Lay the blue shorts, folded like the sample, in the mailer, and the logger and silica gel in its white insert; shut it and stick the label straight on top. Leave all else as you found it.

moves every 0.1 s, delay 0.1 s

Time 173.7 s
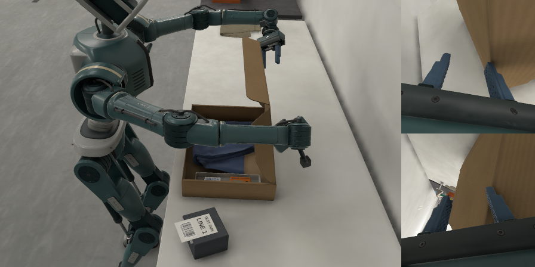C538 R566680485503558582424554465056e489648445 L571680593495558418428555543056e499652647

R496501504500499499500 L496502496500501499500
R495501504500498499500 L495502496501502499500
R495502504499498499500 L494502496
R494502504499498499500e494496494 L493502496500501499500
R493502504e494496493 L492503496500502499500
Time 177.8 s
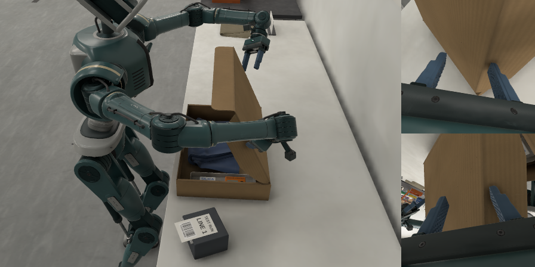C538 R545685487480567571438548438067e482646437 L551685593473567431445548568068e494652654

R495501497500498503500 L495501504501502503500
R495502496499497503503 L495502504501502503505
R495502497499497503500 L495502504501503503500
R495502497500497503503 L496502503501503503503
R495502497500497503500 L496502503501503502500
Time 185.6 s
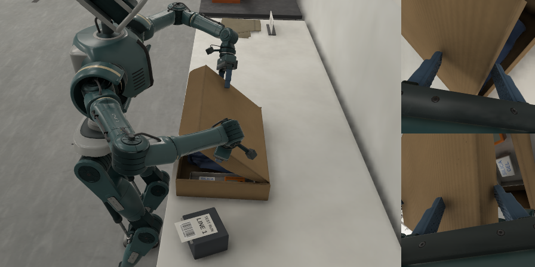C538 R520705495496577563466559426080e460649421 L524705588490578438474558577080e474656671

R494510501499500495500 L495508500499500495500
R494510501499500495500 L495508500499500495500
R494510501500499495500 L495508500499500495500
R494510500500499495500 L496508500500500495500
R495510500499500496500 L496507500500500495500
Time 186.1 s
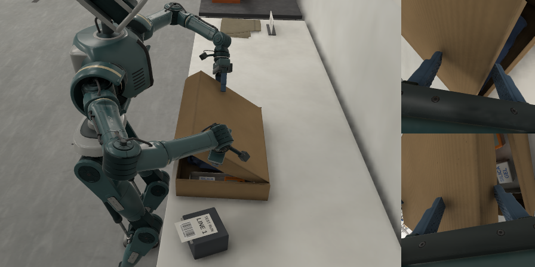C538 R517709495505577563473562426080e455651419 L522710588498578437480561577081e469657674

R495510500499500496500 L496507499499500495500
R495510501500500496500 L496507499499500495500
R495509501500500496500 L496507499500500496500
R496509500499499496500 L497507499500500496500
R497509500499499496500 L497506500499500496500
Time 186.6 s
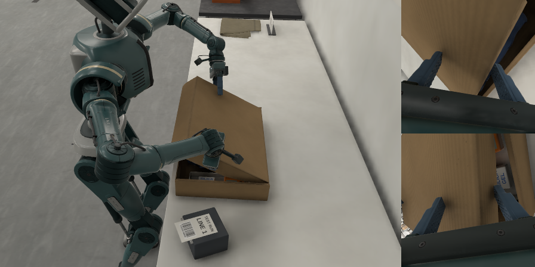C538 R515714495512577563478564426080e451653417 L520714588505578437486563577081e465658676

R497508501500500496500 L497506500499500496500
R497508500500500497500 L497506500500500497500
R497508500500500497500 L498506499500500497500
R497508500499500497500 L498506499499500497500
R497507500499500498500 L498505499499500497500
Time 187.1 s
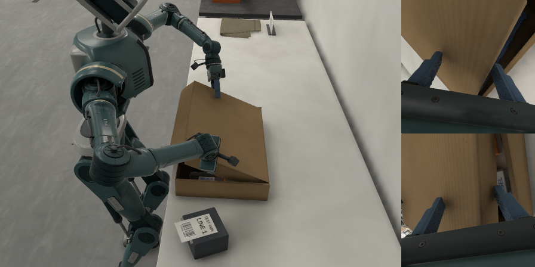C538 R514717495518576562483565426080e448654416 L518718588511577437491564576081e463659677

R497506501500500498500 L498504500500500497500
R498505501500500498500 L499504500500500498500
R498505500 L499503499499500498500
R499505500500499499500e501497499 L500503499
Le501498500
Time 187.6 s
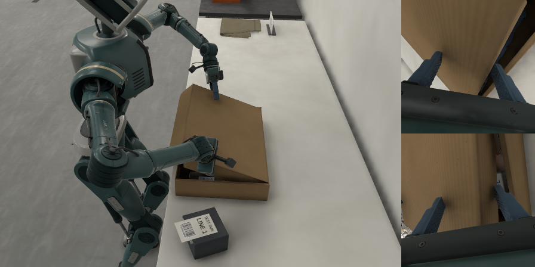C538 R513720495521576562486565425080e447655416 L517720588515576436494565576081e461659678

L500500499
L500499499
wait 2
R502501500 L502500499 B498500500
R505501500 L506499499 B495500500
R508501500 L509499499 B492500500
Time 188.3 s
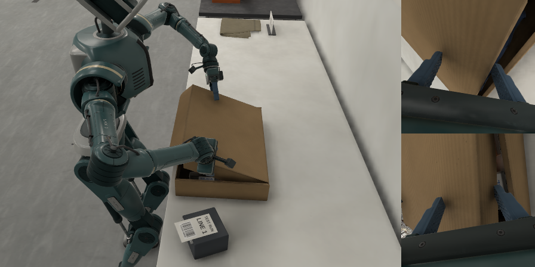C538 R513720495520575562487565425080e447654416 L517720588515576436494565576080e461659677

R511501499 L511499499 B490500500
R513501499 L513499498 B488500500
R514501499 L514499498 B487500500
R514501500 L513500498 B486500500
R513502500 L512500499 B487500500
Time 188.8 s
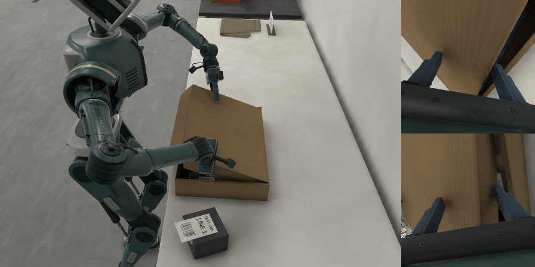C538 R513720495520575562486565426080e446654418 L518720588514576436494565576081e459660676

R510501500 L510500499 B490500500
R507501500 L508499499 B493500500
R505501500 L505500499 B496500500
hold
hold
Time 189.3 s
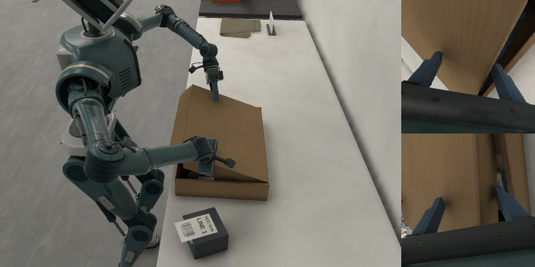C538 R513720495520575562486565425080e444654419 L517720588514576436494565576080e458661675

R500500498 L501500502500500500500
R500500495 L501500504
R500501493 L501500505
R500502493 L500500506
R500502494 L500499507
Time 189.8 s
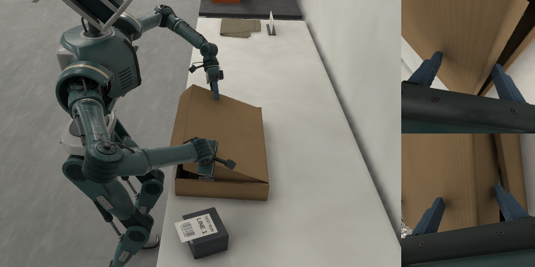C538 R513720494520575562486565426080e443654419 L518720590514576437494565576080e457660675

R500501495 L500498507
L500494507500498501500
L499489508500496502500
L498481508499495503500
L497477508499495503500
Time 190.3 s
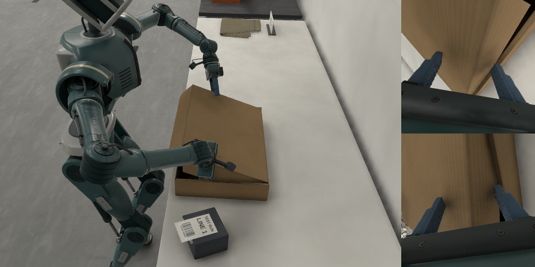C538 R513720492520575562486565426079e442654419 L518717594515576437491565576080e454659677

L497476507500495502500
L497478505500495503500
L498481500499493504500
L498485494499491504500
L497486488499491504500
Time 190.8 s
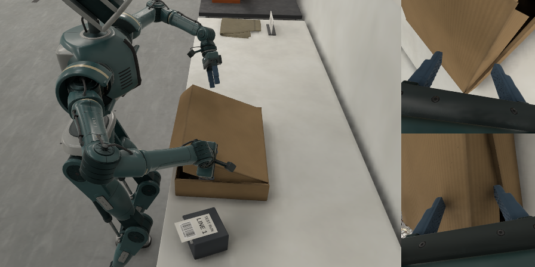C538 R513720492520575562486565426079e442654419 L516705596518576438479565573080e449656679

L496486484499491505500
L495487480499491505500
L495488477499491505497
L495490474499491505500e516495494
L495492474498490504500e517494492
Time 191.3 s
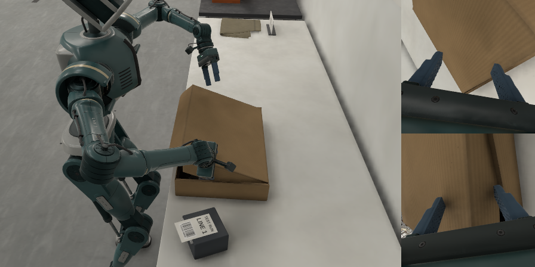C538 R513720492520575562486565425079e442654419 L514698587522577440461563567077e453655677

R500501500 L494494474498490504500
L493496476499491505500
L493498476499490505500
L492500476499490505500
L490500475499490505500
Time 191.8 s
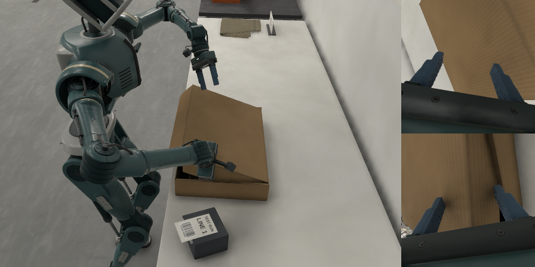C538 R513720492521575562486565426079e442654419 L510695573526578443444560557077e463653672

L489500474498490505497
L488500474498490505500
L487500474499490505500
L486500474499490505500e525497476
L487500474499490505500e525496474
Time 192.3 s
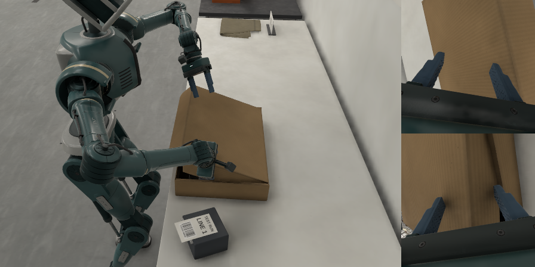C538 R513720492521575562486565426079e442654419 L504695559529579446429555544074e475653663

L487501476499490505500e523497475
L487501478498490505497
L487500480498490505500
L488500482499491505500
L488502485499493504500
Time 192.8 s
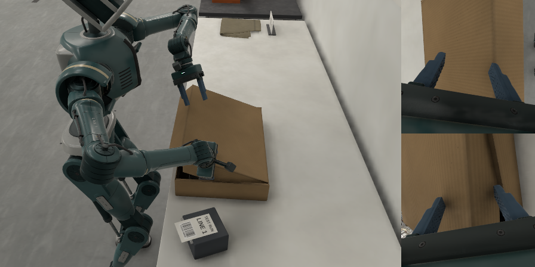C538 R513720492520575562486565426079e442654419 L497695546531581450417549528071e487652648

L488505487499494504500
L488509488499494503500
L488512488499494503500
L489513489499495503500
L490514491500495503500
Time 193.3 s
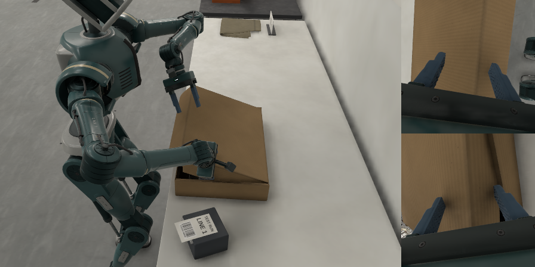C538 R513720492520575562486565425079e442654419 L490699539532583453411543516071e494654637

L493514492500495503500
L495513494499495502500
L498511495499496502500
L500510496
L501509497500499501500
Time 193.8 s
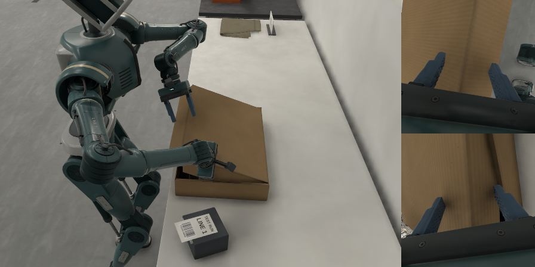C538 R513720492520575562486565425079e442654419 L486706535532584455408539507071e496660630

L501508498500498501500
L501506498
L501505498500499500500
L501503499
hold
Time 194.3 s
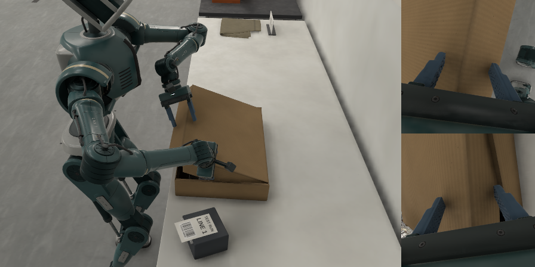C538 R513720492520575562486565425079e442654419 L487710533532584456407538505071e496663628

hold
R501498498
R502495496
R505492496
R506492496
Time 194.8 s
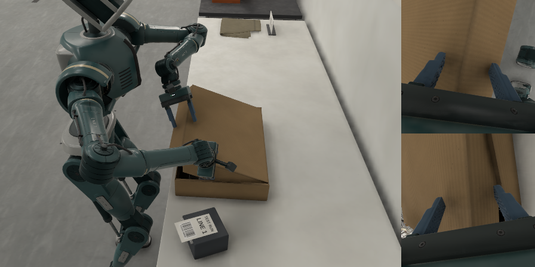C538 R513719490520576562486565425079e442654419 L487710533532584456407538505071e496663628

R507493496
R509493497
R512494499
R516495501500499500500
R522496502499499499500
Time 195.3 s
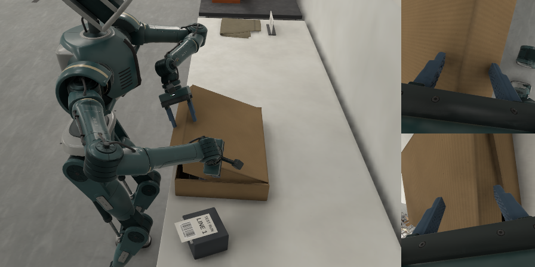C538 R518715489520576562487565425079e444654419 L487710533532584456407538505071e496663628

R526497504499499499500
R528497506499499500500
R529497507499499500500e526496514
R528498508499499499500
R527499509499499499500
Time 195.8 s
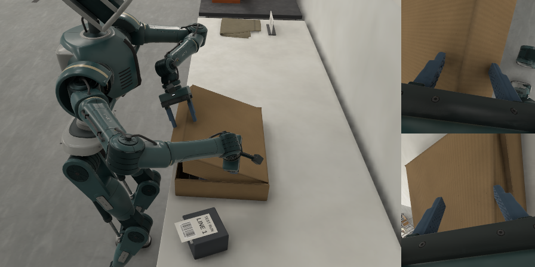C538 R533713492519576562489564424079e456653425 L487710533532584456407538505071e496663628

R525500512499499499500
R524501515499499499500
R524502518499499500500
R525503522499499500500
R525505525499499499500
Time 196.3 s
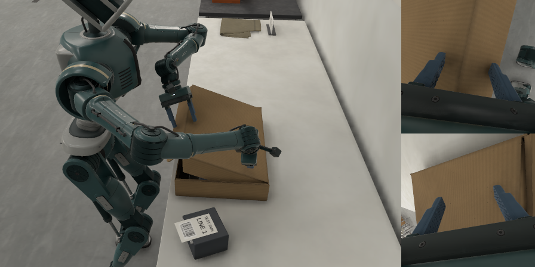C538 R547714500518577561491563423079e469654436 L487710533532584456407538505071e496663628

R525506527499499499500
R524506527499499499500
R522507527499499499500
R520508526499499499500
R518508524499499499500
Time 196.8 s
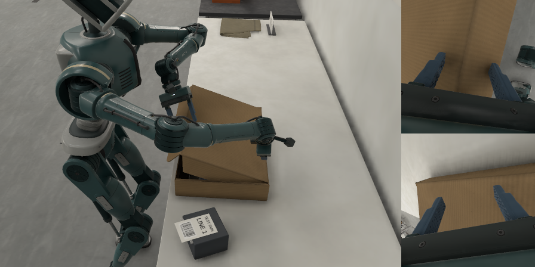C538 R560717515517578560494562422079e482658452 L487710533532584456407538505071e496663628

R515507521499499499500
R512509518499499499500
R511510515
R509512512
R507514510
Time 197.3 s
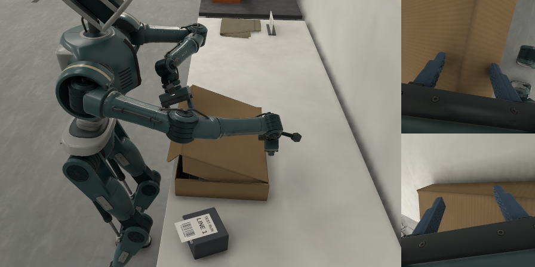C538 R568722525517579559496561421079e489663468 L487710533532584456407538505071e496663628

R506514509
R505514508
R503513506
R501511504
R499508504
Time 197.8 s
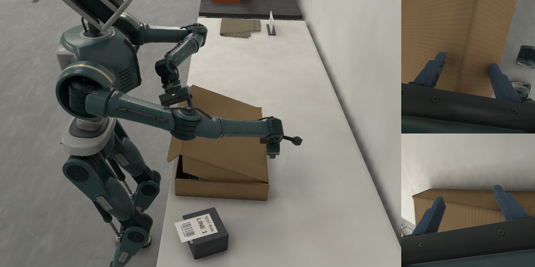C538 R570730529517579559496561421079e490668478 L487710533532584456407538505071e496663628

R498507503
R497507502
R496506502
R496504501
R498502500
